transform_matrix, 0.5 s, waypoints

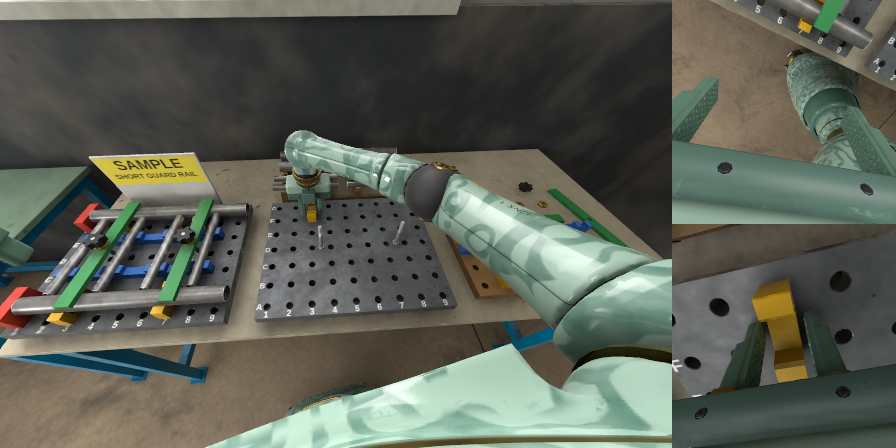R 596 -67 38, 4 0 -100, -18 -98 0, 36. L 348 332 326, 0 -1 -100, 0 -100 1, 110. Base. Head -15 51. Camera 141 -20 525, 61 -16 -77, -26 -97 0
right matrix: 0.983 -0.179 0.040 0.596 -0.179 -0.984 -0.003 -0.067 0.040 -0.004 -0.999 0.038; gripper: 0.036
left matrix: 1.000 0.002 -0.003 0.348 0.002 -1.000 -0.007 0.332 -0.003 0.007 -1.000 0.326; gripper: 0.110
base: 0.000 0.000 0.000
head: -0.261 0.883

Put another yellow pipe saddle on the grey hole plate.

right matrix: 0.982 -0.187 0.035 0.575 -0.187 -0.982 0.000 -0.096 0.034 -0.007 -0.999 0.118; gripper: 0.042
left matrix: 1.000 0.002 -0.002 0.348 0.002 -1.000 -0.001 0.332 -0.002 0.001 -1.000 0.326
